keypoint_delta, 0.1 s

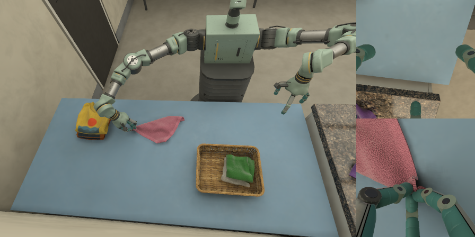R -342 998 514, 37 93 -3, -93 36 -10, 3, tips 0 -13 145, -3 4 144, -11 0 144. L 473 790 524, -1 100 -7, -51 6 86, 120, tips 0 68 146, 59 -34 146, -59 -34 146. Base. Camera 1835, -6 87 49, 100 7 0

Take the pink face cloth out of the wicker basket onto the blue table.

R505500497531488504471512497t500528481i471477465m534487471 L500500500497500503502500495t500500501i500500501m500500501 B499497500
